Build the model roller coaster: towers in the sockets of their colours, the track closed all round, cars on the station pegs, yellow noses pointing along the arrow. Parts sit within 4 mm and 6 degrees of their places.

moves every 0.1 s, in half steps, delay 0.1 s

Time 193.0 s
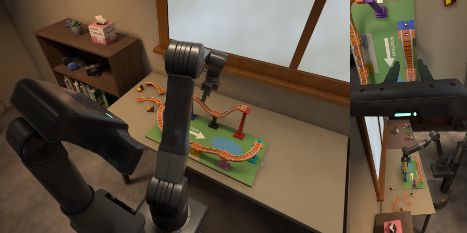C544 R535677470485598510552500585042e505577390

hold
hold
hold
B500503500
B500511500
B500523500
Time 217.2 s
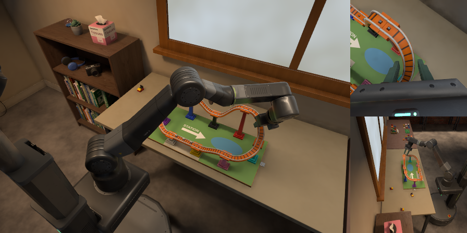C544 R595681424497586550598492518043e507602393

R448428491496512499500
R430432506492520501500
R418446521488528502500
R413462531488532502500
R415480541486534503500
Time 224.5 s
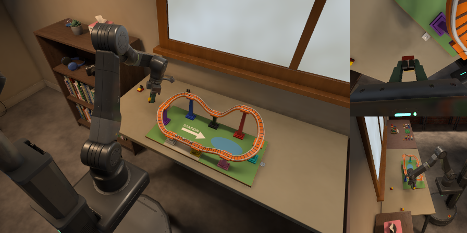C544 R462698491475597494526500403026e442580434

R518454468498462501500
R520456467498462501500
R524460466500462500500
R525462463500464500500
R526466459500464500500
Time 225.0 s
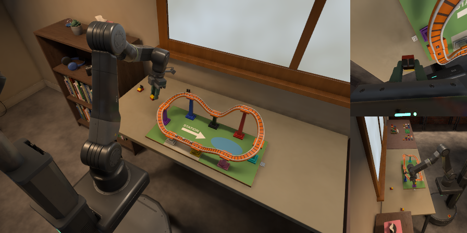C544 R468686483478596485559501419026e441575427

R529472456500462500500
R531476455500462500500
R531482455499462498500
R532486452497462499500
R533492450498462501500
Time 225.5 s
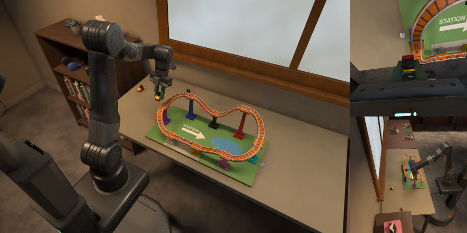C544 R475679473484596479581501441026e441572419

R534494452500462500500
R534498452500462500500
R532500452499464498500
R534502452499464498500
R534502452500462500500
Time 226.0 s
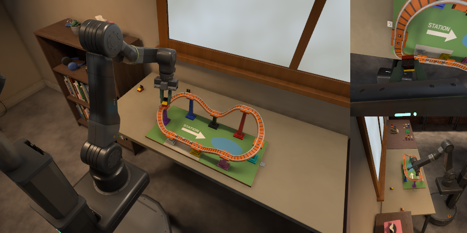C544 R485678459493596474597501477026e441570414

R534502454500462500500
R534502454499462498500
R534504452499462498500
R532504454500462500500
R532502454500462500500
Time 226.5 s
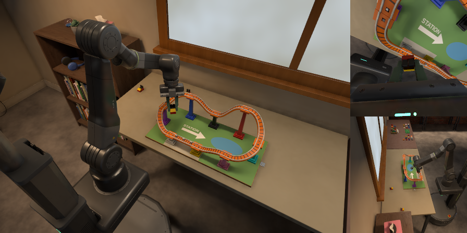C544 R493678448502596473600500509026e442568408

R532502454499462498500
R534504454499462498500
R532506454500464500500
R532510454498464501500
R533512456497462499500
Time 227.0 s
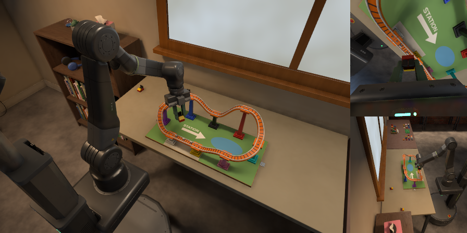C544 R503680434512596476589501546026e442566401

R532516459499462498500
R530520459499462498500
R527530463500462500500
R524540466500464500500
R520556474499468498500
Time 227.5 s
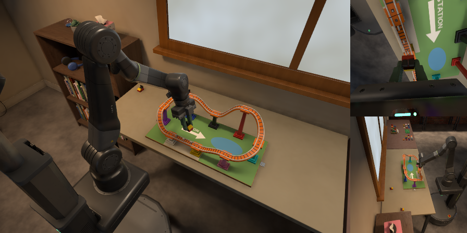C544 R511684424519596480569501572026e444566399

R514568480499476498500
R507558489500486500500
R501538497
R500516500
R497504499
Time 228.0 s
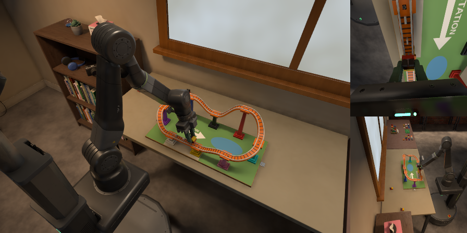C544 R516700419523596484551502586026e453570404

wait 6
R498500501
hold
hold
hold
R498502501501500497500
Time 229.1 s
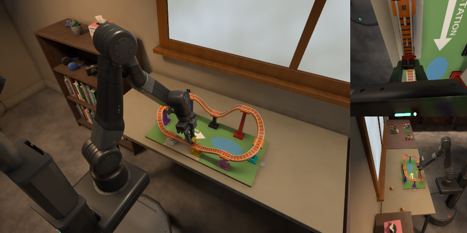C544 R515701419523596484551501586026e454570405

R498508501
R499514498501500497500
R500516500
R498514501499500498500
R499512498
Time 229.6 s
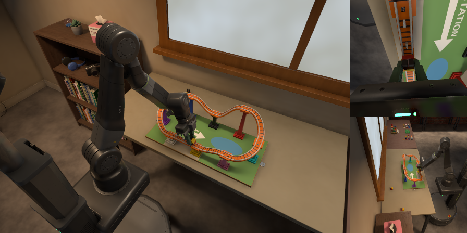C544 R515704419525596485552500586026e455571406

R499514498
R501516497
R501518497500500500500
R501518497500500500500
hold
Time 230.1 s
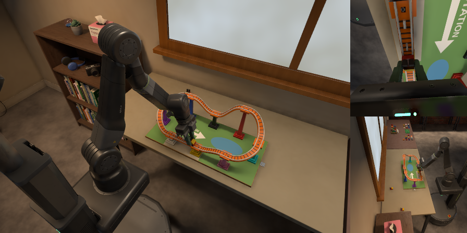C544 R515705419525596485551500586026e457571407

hold
R501524497
R503528497500500500500
R503530497
hold
hold
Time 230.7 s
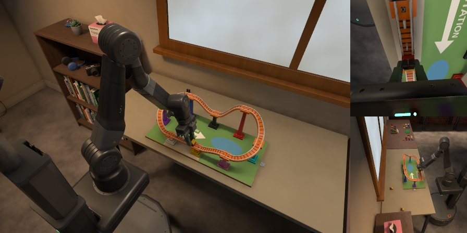C544 R515705419524596486551500586027e457572407

hold
R503532497
R503536497
hold
hold
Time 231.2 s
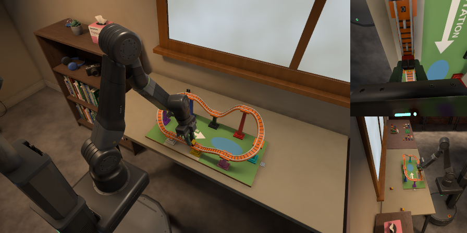C544 R515706419525596486551499586026e458572408

R501518497500500500500
R499502498500500500516
R497500499
R498500501502500499500
hold
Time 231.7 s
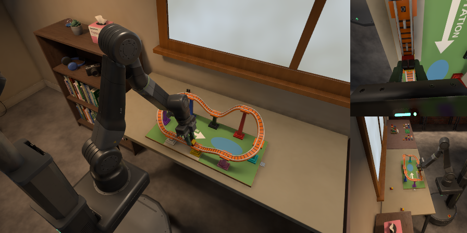C544 R515705419525596486551500586026e457572407

R500496500
R496486501
R491472503
R484450510
R482432519500502500500
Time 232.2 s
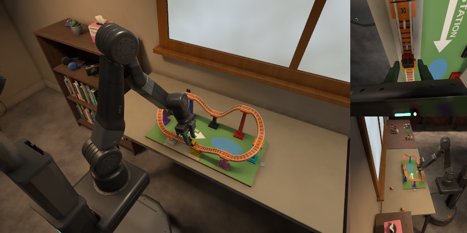C544 R515703419525596486551499586042e454570405

R478424540501510502500
R480426563501518504500
R482436581504526505500
R485446588504532505500
R487456594504536505500
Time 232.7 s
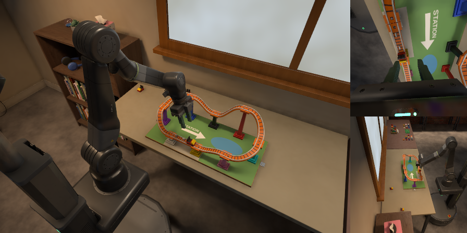C544 R510684432522596485561498579042e442566400

R489466600506536504500
R491474603508536504500
R491478603508536504500
R491482603508534504500
R493488605508534504500
